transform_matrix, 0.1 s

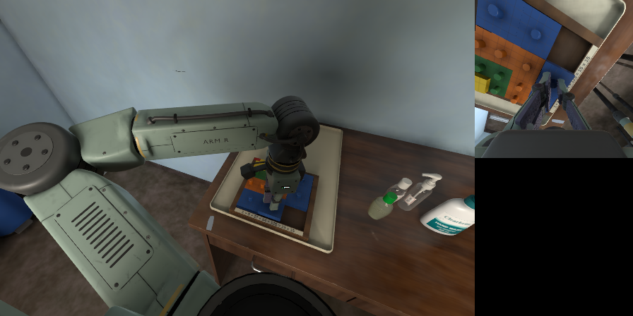R 522 34 64, 0 0 -100, -91 -41 0, 10. Base. Camera 231 27 517, 65 23 -73, 34 -94 0
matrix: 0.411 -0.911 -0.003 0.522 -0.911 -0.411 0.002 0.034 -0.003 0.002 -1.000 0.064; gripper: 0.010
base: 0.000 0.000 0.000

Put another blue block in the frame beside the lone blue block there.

matrix: 0.412 -0.911 -0.002 0.523 -0.911 -0.412 0.003 0.035 -0.003 0.001 -1.000 0.056; gripper: 0.007
